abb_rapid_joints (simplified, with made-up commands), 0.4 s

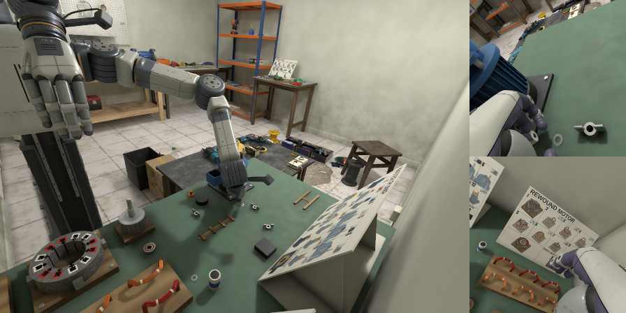R joints 141 -2 -111 103 -80 66 -79, 440 115 387, 0 0 -100, 100 0 0, 96, tips 15 -12 123, 21 106 124, 4 106 125, -13 107 122, -28 104 102. L joints 68 59 -99 76 69 -95 161, 453 519 14, 2 4 -100, 73 -68 -1, 14, tips 17 -27 106, 18 -68 108, 6 -43 74, -10 -40 66, -21 -39 59. Torso joints 704. Base. Camera 920 115 537, -69 54 -48, 59 81 6
T_ROB_R: MoveAbsJ [141.4,-2.2,-111.1,103.4,-80.3,65.9,-78.9], v10, fine, tool0;
T_ROB_R: g_MoveTo 96.0;
T_ROB_R: Set_thumb [15.0,-12.1,123.1];
T_ROB_R: Set_index [21.1,105.7,124.2];
T_ROB_R: Set_middle [4.0,106.3,125.3];
T_ROB_R: Set_ring [-12.5,106.7,121.6];
T_ROB_R: Set_little [-28.1,104.4,102.2];
T_ROB_L: MoveAbsJ [67.6,58.6,-98.7,76.0,69.0,-94.8,161.1], v10, fine, tool0;
T_ROB_L: g_MoveTo 13.8;
T_ROB_L: Set_thumb [17.1,-26.6,106.4];
T_ROB_L: Set_index [17.6,-67.5,107.6];
T_ROB_L: Set_middle [6.3,-43.4,73.9];
T_ROB_L: Set_ring [-9.5,-40.2,65.9];
T_ROB_L: Set_little [-21.1,-39.3,59.2];
Set_torso [703.8];
Set_base [0.0,0.0,0.0];

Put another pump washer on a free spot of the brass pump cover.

T_ROB_R: Set_ring [-12.6,106.7,121.6];
T_ROB_L: MoveAbsJ [67.0,58.1,-98.7,75.1,69.1,-94.4,161.2], v20, fine, tool0;
T_ROB_L: g_MoveTo 14.0;
T_ROB_L: Set_thumb [17.2,-26.5,106.4];
T_ROB_L: Set_index [17.8,-67.2,107.7];
T_ROB_L: Set_middle [6.3,-43.4,74.0];
T_ROB_L: Set_ring [-9.6,-40.2,65.8];
T_ROB_L: Set_little [-20.9,-39.2,59.2];
Set_base [-0.1,0.0,0.0];
